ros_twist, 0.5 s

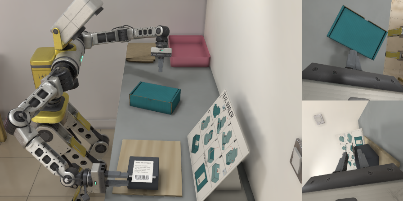R 331 -645 84, 100 -10 0, 0 0 -100, 30. L 516 96 161, -6 -42 -91, -99 15 0, 0. Base. Camera 380 -1558 1001, 4 85 -53, 100 -5 0

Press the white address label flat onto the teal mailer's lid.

right_twist: {linear: {x: 0.049, y: -0.005, z: -0.001}, angular: {x: 0.00, y: 0.00, z: 0.00}}
right_gripper: {position: 0.030}
left_twist: {linear: {x: 0.000, y: 0.000, z: 0.000}, angular: {x: 0.00, y: 0.00, z: 0.00}}
left_gripper: {position: 0.000}
cmd_vel: {linear: {x: 0.000, y: 0.000}, angular: {z: 0.000}}
